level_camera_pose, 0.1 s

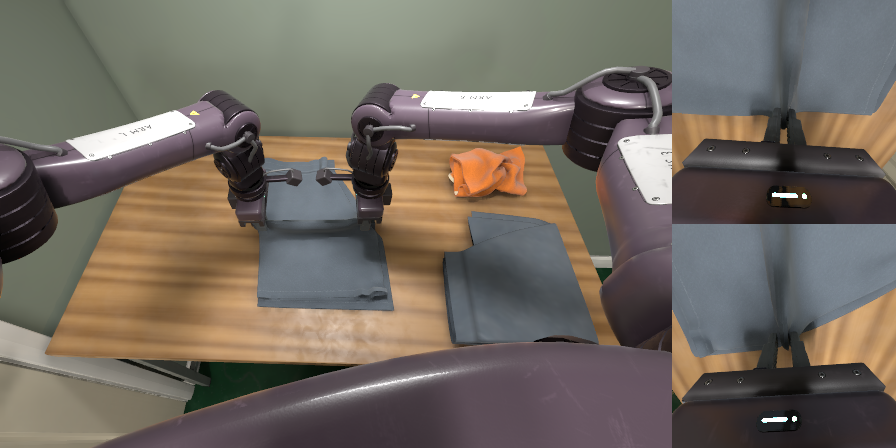R 64 616 400, 0 100 0, -3 0 100, 18. L -163 617 394, 0 100 0, 3 0 -100, 8. Base. Head -14 57. Camera 1493, 0 84 54, 100 0 0
R516654350500600500497500600018 L459654349500600500503500400008 B500500500 E500500

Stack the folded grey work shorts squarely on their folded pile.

R516654350500600500497500600035 L459654349500600500503500400005
